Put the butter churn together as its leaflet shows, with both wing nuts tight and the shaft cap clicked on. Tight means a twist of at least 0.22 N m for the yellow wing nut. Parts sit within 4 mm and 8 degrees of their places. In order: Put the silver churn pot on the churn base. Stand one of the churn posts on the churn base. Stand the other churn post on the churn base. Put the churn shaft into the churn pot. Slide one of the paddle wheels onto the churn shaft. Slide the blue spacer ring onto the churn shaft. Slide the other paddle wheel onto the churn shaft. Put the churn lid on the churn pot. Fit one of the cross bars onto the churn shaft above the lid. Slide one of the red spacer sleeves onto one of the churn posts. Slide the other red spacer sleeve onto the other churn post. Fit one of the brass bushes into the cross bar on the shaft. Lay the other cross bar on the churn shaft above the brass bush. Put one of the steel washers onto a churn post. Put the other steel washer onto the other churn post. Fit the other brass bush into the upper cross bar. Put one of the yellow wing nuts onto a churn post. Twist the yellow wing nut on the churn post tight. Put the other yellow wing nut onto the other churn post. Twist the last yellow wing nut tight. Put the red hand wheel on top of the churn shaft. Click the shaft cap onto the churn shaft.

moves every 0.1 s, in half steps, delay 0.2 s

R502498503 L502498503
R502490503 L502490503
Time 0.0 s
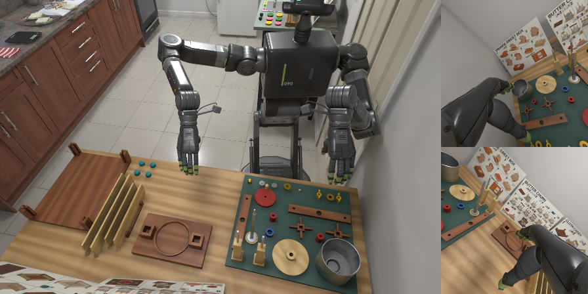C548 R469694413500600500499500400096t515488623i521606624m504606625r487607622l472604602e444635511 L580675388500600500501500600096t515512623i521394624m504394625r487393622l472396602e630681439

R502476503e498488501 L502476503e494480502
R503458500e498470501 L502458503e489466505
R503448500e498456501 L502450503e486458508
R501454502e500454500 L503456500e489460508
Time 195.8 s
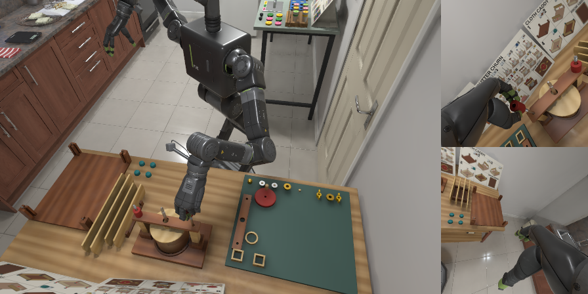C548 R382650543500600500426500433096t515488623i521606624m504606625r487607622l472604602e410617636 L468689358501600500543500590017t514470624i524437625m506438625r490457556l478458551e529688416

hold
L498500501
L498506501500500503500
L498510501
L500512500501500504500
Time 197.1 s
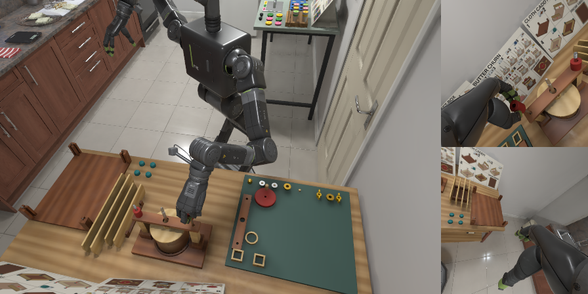C548 R382650543500600500426500433096t515488623i521606624m504606625r487607622l472604602e410617636 L468695358498600500543501590017t514470624i524437625m506438625r490457556l478458551e530691418

hold
hold
L500510500
L500522500
L500536500
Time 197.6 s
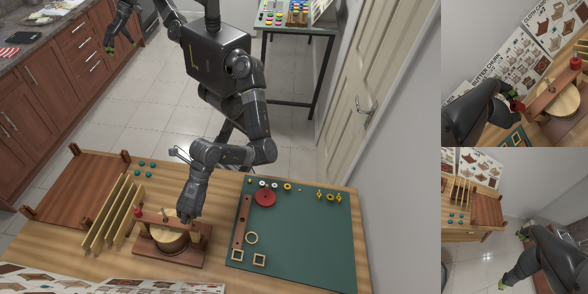C548 R382650543500600500426500433096t515488623i521606624m504606625r487607622l472604602e410617636 L468695359498600500543501590017t514470624i524437625m506438625r490457556l478458551e531692419

L500540500
L500542500
L499542498
L499536498
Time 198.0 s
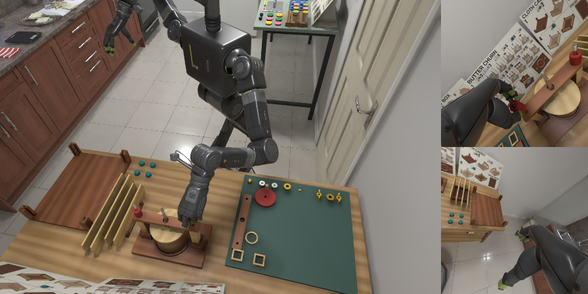C548 R382650543500600500426500433096t515488623i521606624m504606625r487607622l472604602e410617636 L468704359498600500543501590017t514470624i524437625m506438625r490457556l478458551e532695421

L500528500
L500516500
hold
hold
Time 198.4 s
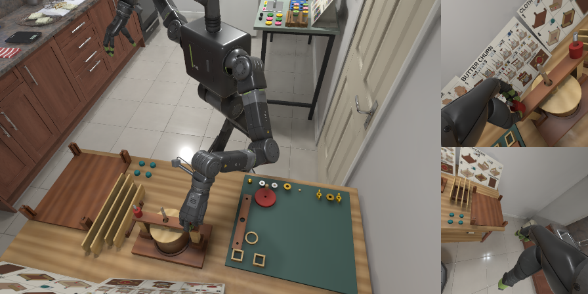C548 R382650543500600500426500433096t515488623i521606624m504606625r487607622l472604602e410617636 L468709358498600500543501590017t514470624i524437625m506438625r490457556l478458551e533697423

hold
Lt501493498i499505499m500502499
Lt499500500i500501500m500501500
L500498500t500501500i500499500m500499500
Lt500501500i500498500m500498500
Lt500501500i500497500m500497500
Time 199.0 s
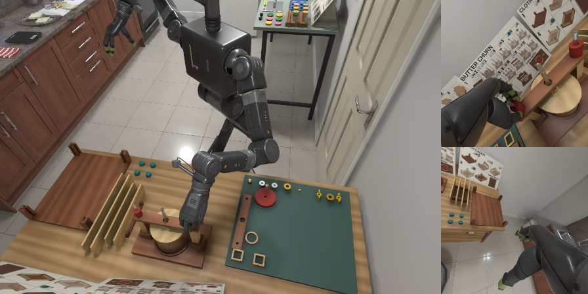C548 R382650543500600500426500433096t515488623i521606624m504606625r487607622l472604602e410617636 L468709358498600500543501590019t514472624i524437626m506438625r490457556l478458551e533697423

Lt500502500i500497500m500497500
Lt501508500i500491500m500491500r500501504l500501503
Lt501511500i500489500m500488500
Lr500502507l501502506
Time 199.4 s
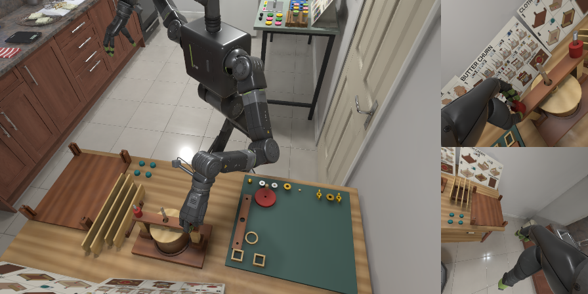C548 R382650543500600500426500433096t515488623i521606624m504606625r487607622l472604602e410617636 L468709359498600500543501590025t514473624i524434626m506434625r490457556l478458551e533697423

Ll500501503
Lr500499503l500500503
Lr500500502l500500502
Lr500500502
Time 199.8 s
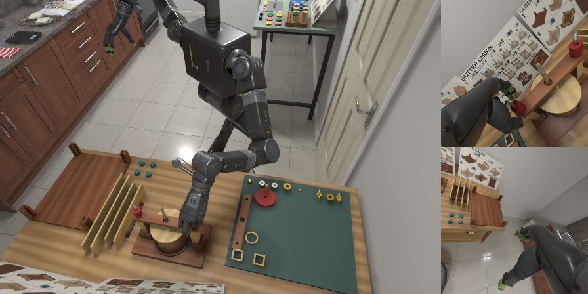C548 R382650543500600500426500433096t515488623i521606624m504606625r487607622l472604602e410617636 L468709358498600500543501590046t515484624i524423626m506423625r490459563l478460557e534697423

Lr500501502
Ll501500501
hold
L500488500
L500468500l500501501
L499440498
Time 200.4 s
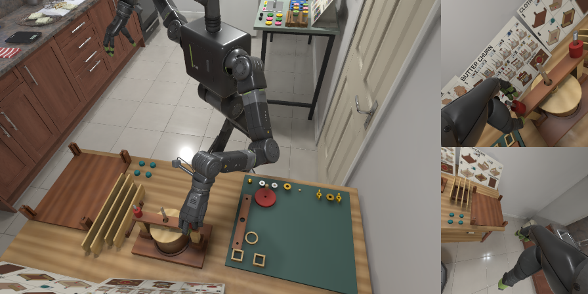C548 R382650543500600500426500433096t515488623i521606624m504606625r487607622l472604602e410617636 L468709359498600500543500590046t515484624i524423626m506423625r490460566l479460559e533697423

L500414500
L508414504
L518432512501498502500
L540462525501496502500
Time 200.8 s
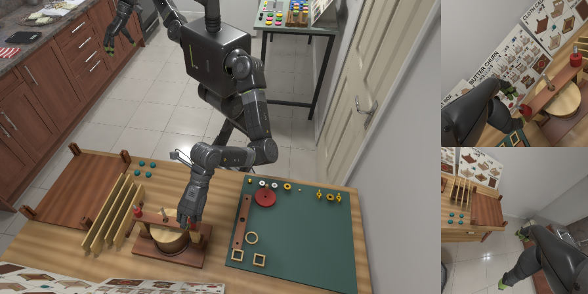C548 R382650543500600500426500433096t515488623i521606624m504606625r487607622l472604602e410617636 L468694359498600500543501590046t515484624i524423626m506423625r490460566l478461560e531692418

L566486541502492503500
L587512554502490503500
L595532558502490503500e579544559
L596546559502490503500e575554574
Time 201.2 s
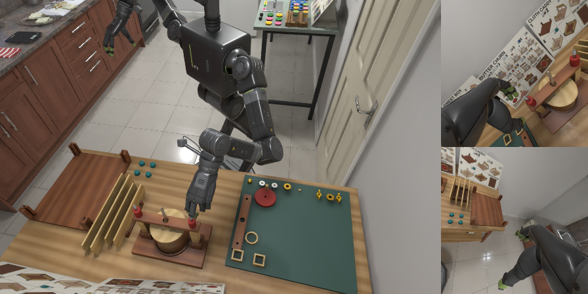C548 R382650542500600500426500433096t515488623i521606624m504606625r487607622l472604602e410617636 L480691366496600500538501592046t515484624i524423626m506423625r490460566l478461560e540693422

L594554561504490502500e567556587
L594556561504488502500
L593556559502488503500
L595558558502488503500
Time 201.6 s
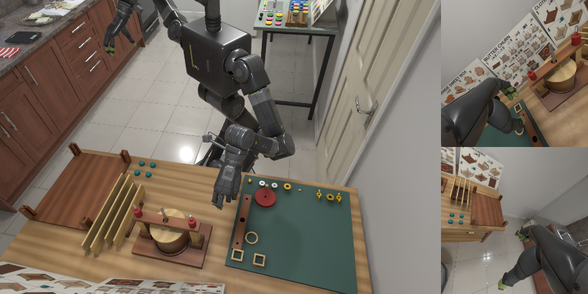C548 R382650543500600500426500433096t515488623i521606624m504606625r487607622l472604602e410617636 L498700378493600501532501595046t515484624i524423626m506423625r490460566l478461560e554704438

L595558558503490500500
L593556559503490500500
L594556561501488502500
L596556559502488503500
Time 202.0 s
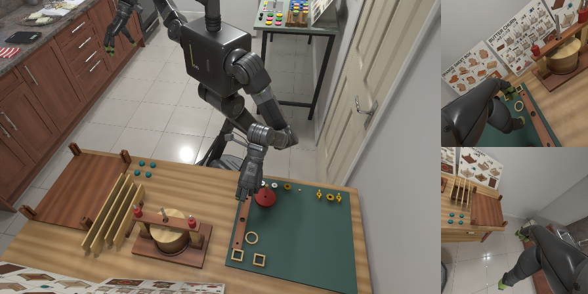C548 R382650543500600500426500433096t515488623i521606624m504606625r487607622l472604602e410617636 L519712391491600502524501597046t515484624i524423626m506423625r490460566l478461560e562712461

L595556558502488503500
L593556559502490503500
L593554559502490503500
L595556558502488503500
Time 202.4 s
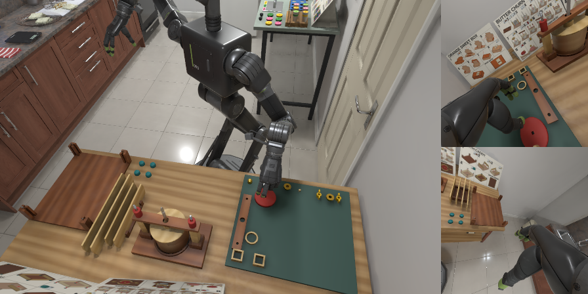C548 R382650543500600500426500433096t515488623i521606624m504606625r487607622l472604602e410617636 L537723403487599502517501599046t515484624i524423626m506423625r490460566l478461560e565715487

L595556558501488502500
L589554557501490502500e484486595
L584552553501490502500
L567550543500492503500
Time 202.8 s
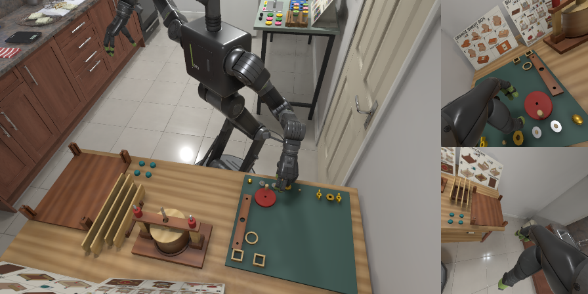C548 R382650543500600500426500433096t515488623i521606624m504606625r487607622l472604602e409617636 L554733413486599501510500600046t515484624i524423626m506423625r490460566l478461560e563713508

L544548528501494502500
L521536512
L506518501
hold
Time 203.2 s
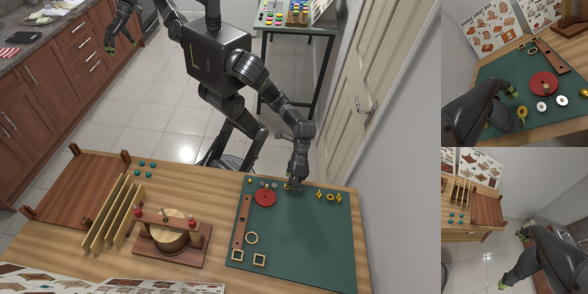C548 R382650543500600500426500433096t515488623i521606624m504606625r487607622l472604602e409617636 L564742420484599501506500600046t515484624i524423626m506423625r490460566l478461560e560711517

hold
hold
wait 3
L499500496
hold
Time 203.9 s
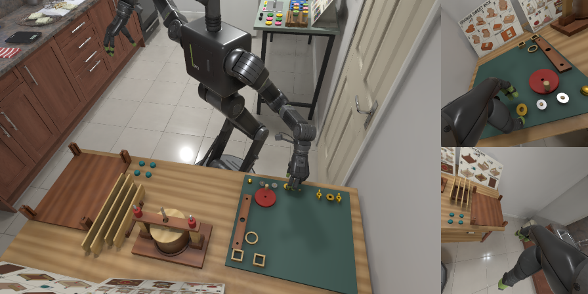C548 R382650543500600500426500433096t515488623i521606624m504606625r487607622l472604602e409617636 L564742420484599501506500600046t515484624i524423626m506423625r490460566l478461560e560711517

hold
hold
L499510498
L498520497e501496509
L498532497500498500500e510486515
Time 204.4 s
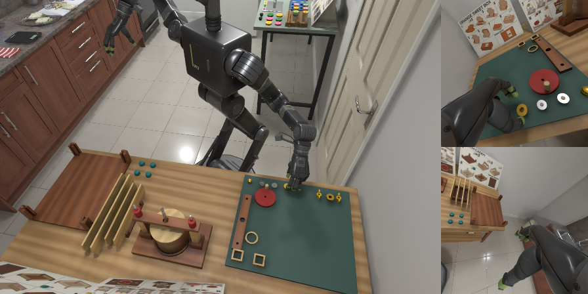C548 R382650543500600500426500433096t515488623i521606624m504606625r487607622l472604602e409617636 L564743420484599501506500600046t515484624i524423626m506423625r490460566l478461560e560711517

L500536497e519480516
L502534499e518482514
L500526500e513488511
L499514498e507492507
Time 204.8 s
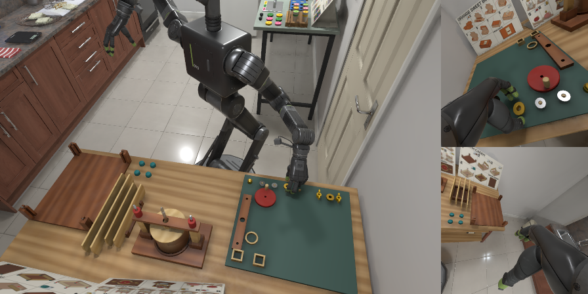C548 R382650543500600500426500433096t515488623i521606624m504606625r487607622l472604602e409617636 L564749420484599501505500600046t515484624i524423626m506423625r490460566l478461560e562709519

hold
hold
hold
Lt500497500i500504499m500502500
Lt500492500i500510499m500508500
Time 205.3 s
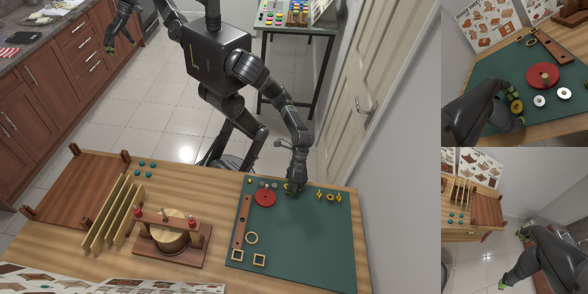C548 R382650543500600500426500433096t515488623i521606624m504606625r487607622l472604602e409617636 L564751420484599501505500600046t515484624i524423626m506423625r490460566l478461560e563708519

Lt500488500i500513500m500512500
Lt500489500i500511500m500512500
Lt500490500i500504500m500507500
Lt501500500m500500499
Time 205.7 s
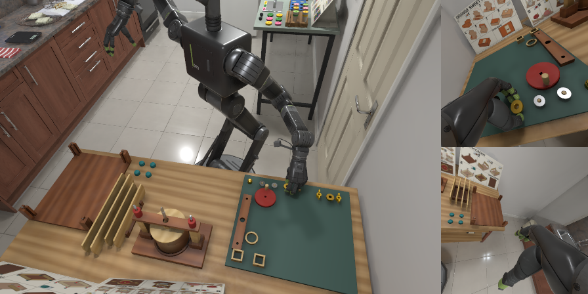C548 R382650543500600500426500433096t515488623i521606624m504606625r487607622l472604602e409617636 L564751420484599501505500600026t515475625i524435626m506434626r490460566l478461560e563708519

Lt501494498i499504499m500502499r500500499l501500499
Lt501489496i498507498m500505497r500500497l501500497
Lt501485496i498508498m500506498
Lr500500497l501500497
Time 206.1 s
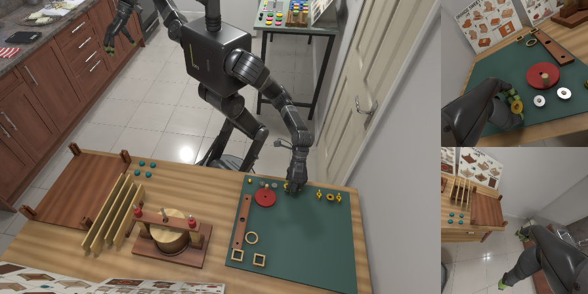C548 R382650543500600500426500433096t515488623i521606624m504606625r487607622l472604602e409617636 L564751420484599501505500600025t515474624i524435625m506434625r490460564l479461558e563708519

Li499508498m500507498r500500497l501499497
Lt502486497
Lr500500497l500500498
Lr500499497l500500498
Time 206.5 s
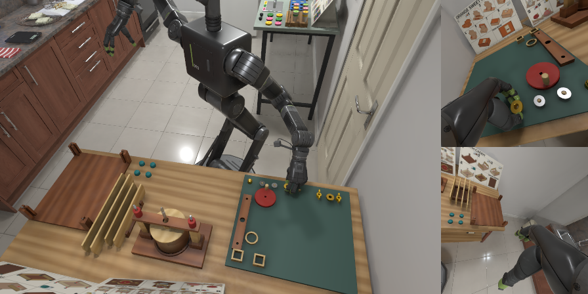C548 R382650543500600500426500433096t515488623i521606624m504606625r487607622l472604602e409617636 L564751420484599501505500600024t514474624i524435625m506434625r490460561l479460555e563708519

L499488498
L499468498
L497446495r500499498l500499499
L490432493500502500500
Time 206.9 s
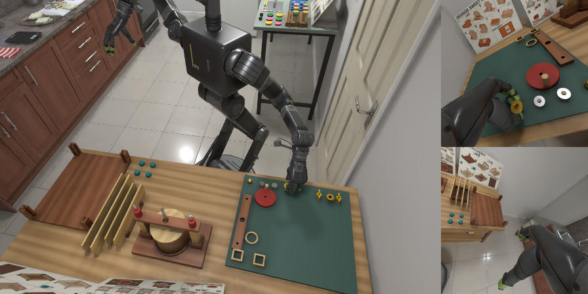C548 R382650543500600500426500433096t515488623i521606624m504606625r487607622l472604602e409617636 L564748420484599501505500600024t515474624i524435625m506434625r490459558l479460553e564707519

L470432485
L442438473500506500500r500499499l500499499
L418446460500508500500
L403450453500510500500
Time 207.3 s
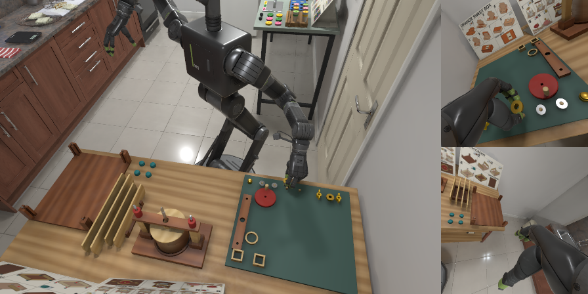C548 R382650543500600500426500433096t515488623i521606624m504606625r487607622l472604602e409617636 L558736417484599501507500600024t515474624i524435625m506435625r490458557l478459552e568706516

L399450451500510500500e505526413
L396448451501510502500
L396448451501510502500
L398448452500510500500
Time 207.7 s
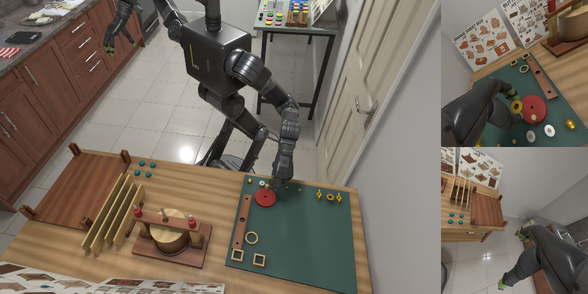C548 R382650543500600500426500433096t515488623i521606624m504606625r487607622l472604602e409617636 L539727408484599502513500599024t515474624i524435625m506435625r490458556l478459551e570711499

L398448452500510500500
L396448451500510500500
L396448451500510500500
L398448452500510500500
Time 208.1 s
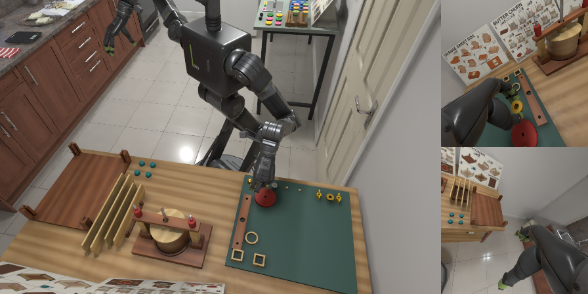C548 R382650543500600500426500433096t515488623i521606624m504606625r487607622l472604602e410617636 L517716398485599503521500598024t515474624i524435625m506435625r490458556l478459551e568712475

L398448452498508501500
L398448452498510501500
L398448452501510502500
L398446452501510502500
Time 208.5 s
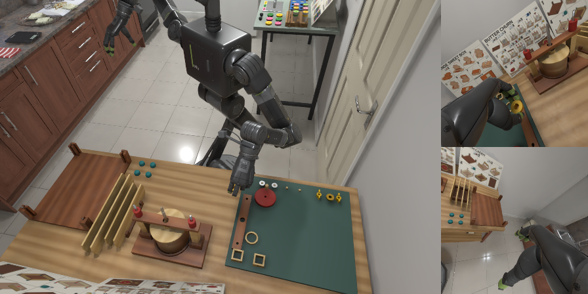C548 R382650543500600500426500433096t515488623i521606624m504606625r487607622l472604602e410617636 L497706389485599504527500596024t515474624i524435625m506434625r490458556l478459551e561708450

L398448452498508501500e429458403
L395448452498510501500e419460413
L395448452500510503500e411460423
L396448454500510503500e407460434
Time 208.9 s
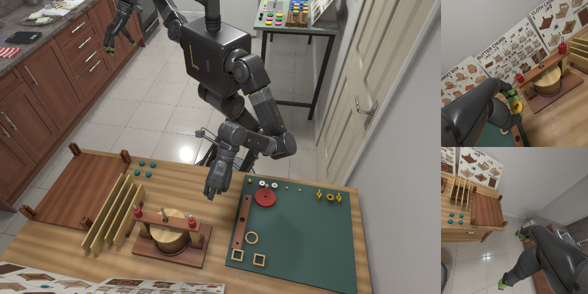C548 R382650543500600500426500433096t515488623i521606624m504606625r487607622l472604602e410617636 L477696379486599505533500594024t515474624i524435625m506434625r490458556l478459551e548699430

L396448454498510501500
L395450452498510501500
L400458456500510503500
L408474460500510503500
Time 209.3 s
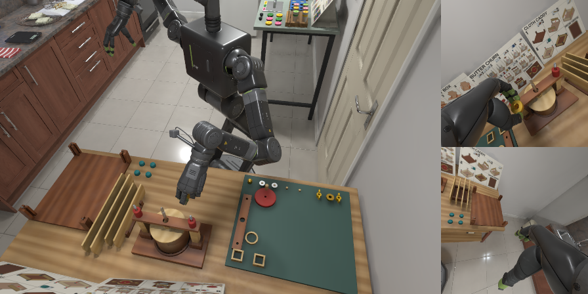C548 R382650543500600500426500433096t515488623i521606624m504606625r487607622l472604602e410617636 L460687371486599506538500593024t515474624i524435625m506434625r490458556l478459551e529690417

L426496469498508501500
L450516481
L474522491
L490514497500502503500
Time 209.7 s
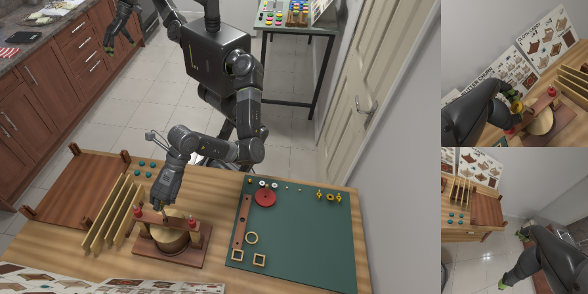C548 R382650542500600500426500433096t515488623i521606624m504606625r487607622l472604602e410617636 L445686364486599506542500591024t515474624i524435625m506434625r490458556l478459551e516686414

hold
hold
L501500502500500500500
hold
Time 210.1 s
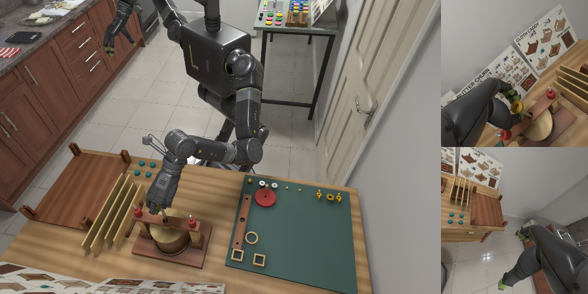C548 R382650543500600500426500433096t515488623i521606624m504606625r487607622l472604602e410617636 L444687364485599506543501590024t515474624i524435625m506434625r490458556l478459551e516687415

L498504501498500497500
L498506501495500496500
L500510503495500496500
L501510502495500496500
L501510502
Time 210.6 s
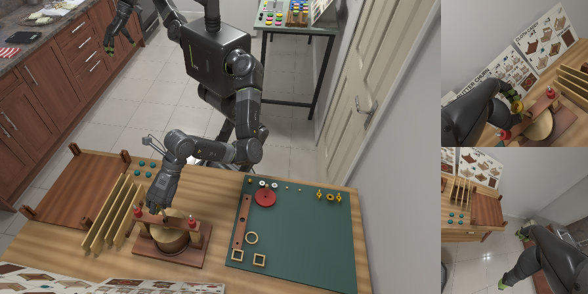C548 R382650543500600500426500433096t515488623i521606624m504606625r487607622l472604602e410617636 L444688364487599504543502590024t515474624i524435625m506434625r490458556l478459551e516687415

L500508500
L500510500
L500510500
L500512500
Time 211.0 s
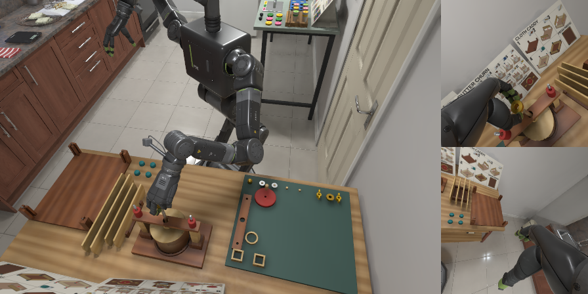C548 R382650543500600500426500433096t515488623i521606624m504606625r487607622l472604602e410617636 L444690364488599503543503590024t515474624i524435625m506434625r490458556l478459551e517688416

L500510500
L500510500
L500510500
L500510500
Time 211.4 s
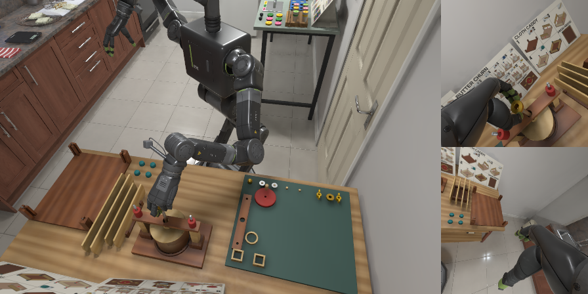C548 R382650543500600500426500433096t515488623i521606624m504606625r487607622l472604602e410617636 L444693364488599503543502590024t515474624i524435625m506434625r490458556l478459551e518689416

L500510500
L500510500
L500510500
L500510500
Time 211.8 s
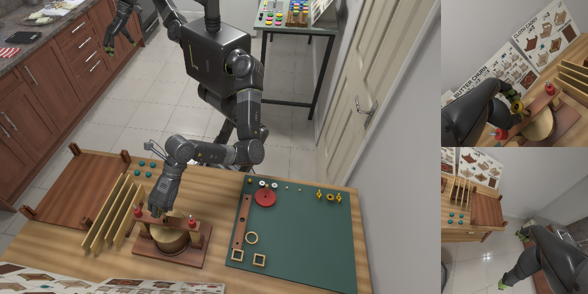C548 R382650543500600500426500433096t515488623i521606624m504606625r487607622l472604602e410617636 L444695364489599503543502590024t515474624i524435625m506434625r490458556l478459551e518690417

L502510499
L502510499
L500510500
L500506500
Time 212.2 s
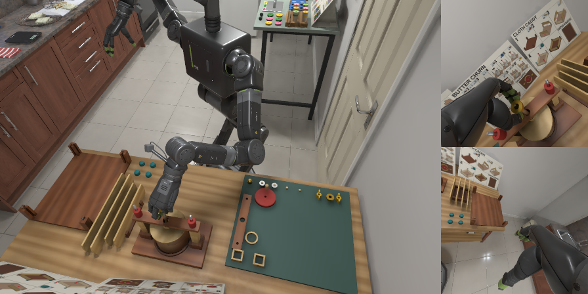C548 R382650543500600500426500433096t515488623i521606624m504606625r487607622l472604602e410617636 L444697364488599503543502590024t515474624i524435625m506434625r490458556l478459551e519691418

hold
hold
hold
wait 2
L501498502
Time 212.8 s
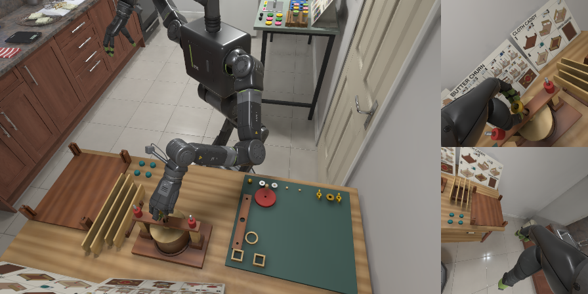C548 R382650543500600500426500433096t515488623i521606624m504606625r487607622l472604602e410617636 L444698364488599503543502590024t515474624i524435625m506434625r490458556l478459551e519692418

hold
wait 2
L500512500
L500526500
L500540500
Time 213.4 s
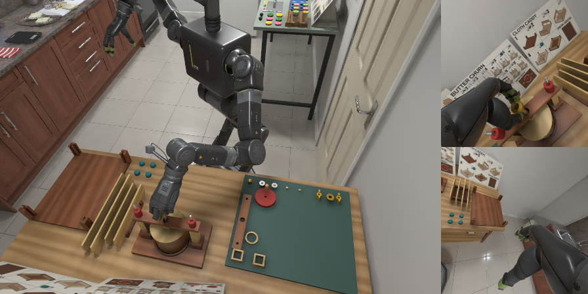C548 R382650543500600500426500433096t515488623i521606624m504606625r487607622l472604602e410617636 L444700365488599503543502590024t515474624i524435625m506434625r490458556l478459551e519692418

L502544499
L502542499
L502534499
L500520500
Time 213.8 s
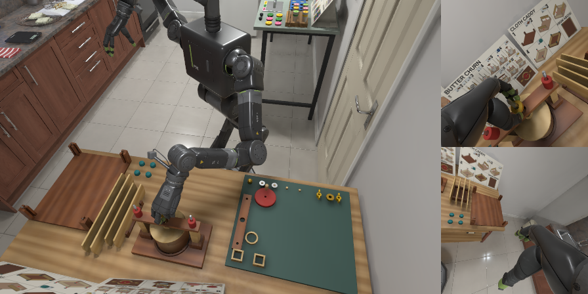C548 R382650543500600500426500433096t515488623i521606624m504606625r487607622l472604602e410617636 L444708365489599503543502590024t515474624i524435625m506434625r490458556l478459551e521696420

hold
hold
hold
L500500500
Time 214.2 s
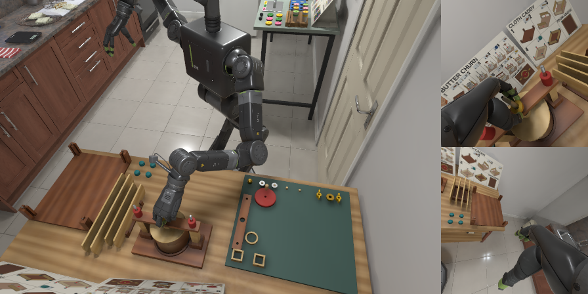C548 R382650543500600500426500433096t515488623i521606624m504606625r487607622l472604602e410617636 L444710365488599503543502590024t515474624i524435625m506434625r490458556l478459551e522697421

L500502500
L500506500
L500508500
L500508500
L500508500
L500510500
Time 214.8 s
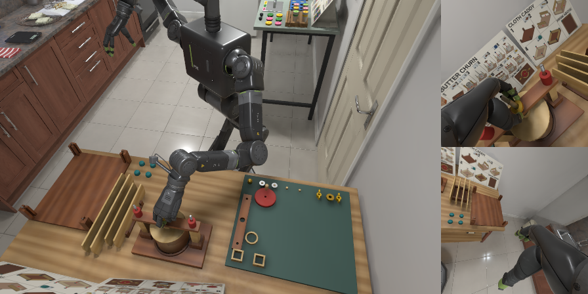C548 R382650543500600500426500433096t515488623i521606624m504606625r487607622l472604602e410617636 L444711365488599503543503590024t515474624i524435625m506434625r490458556l478459551e522697422

L500498500
hold
hold
hold
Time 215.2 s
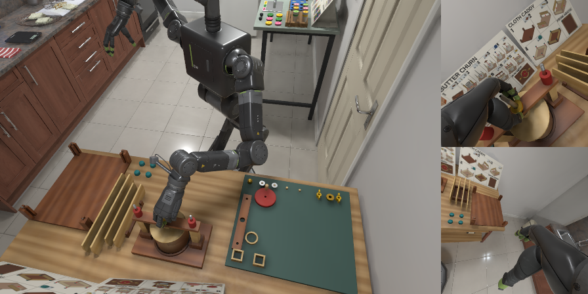C548 R382650543500600500426500433096t515488623i521606624m504606625r487607622l472604602e410617636 L444711365488599503543502590024t515474624i524435625m506434625r490458556l478459551e522697422

hold
hold
L502500499
hold
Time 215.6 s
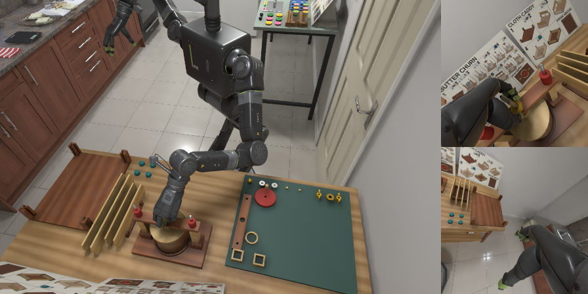C548 R382650543500600500426500433096t515488623i521606624m504606625r487607622l472604602e410617636 L444711365488599503543502590024t515474624i524435625m506434625r490458556l478459551e522697422

L502502499
L501502502
hold
L500502503
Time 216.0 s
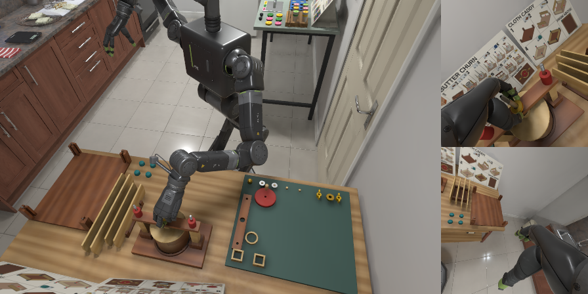C548 R382650543500600500426500433096t515488623i521606624m504606625r487607622l472604602e410617636 L444711365488599503543503590024t515474624i524435625m506434625r490458556l478459551e522697422

L497502500
L496502498
hold
L499502496
L502502496
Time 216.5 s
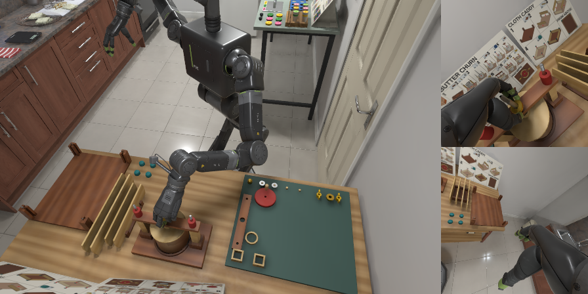C548 R382650543500600500426500433096t515488623i521606624m504606625r487607622l472604602e410617636 L444711365488599503543502590024t515474624i524435625m506434625r490458556l478459551e522697422

L503500498
L503502500
L502502503
hold
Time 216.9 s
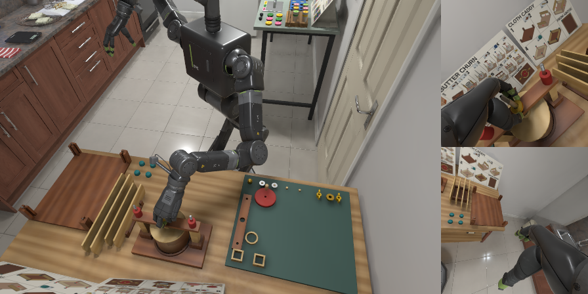C548 R382650543500600500426500433096t515488623i521606624m504606625r487607622l472604602e410617636 L444711365488599503543502590024t515474624i524435625m506434625r490458556l478459551e522697422

L500502500
L499502498
hold
hold
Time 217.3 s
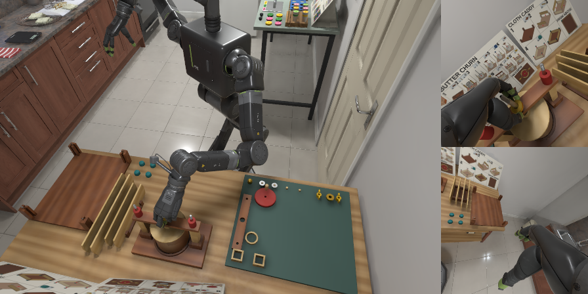C548 R382650543500600500426500433096t515488623i521606624m504606625r487607622l472604602e410617636 L444711365488599503543503590024t515474624i524435625m506434625r490458556l478459551e522697422

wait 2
L502500499
L501500502
L501502502
L498502501
L496502501
